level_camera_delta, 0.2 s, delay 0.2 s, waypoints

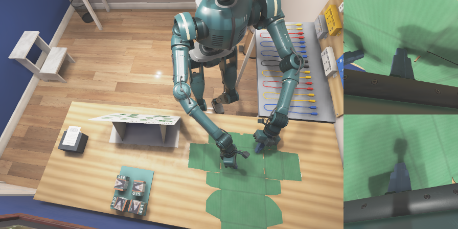R 219 1011 139, 35 84 -42, -28 -34 -90, 0. L 345 1010 220, -29 83 -47, 96 26 -13, 0. Base. Camera 1035, -10 91 40, 99 11 0

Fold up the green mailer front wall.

R501508500500500500500 L499508500501500500501 B500500500
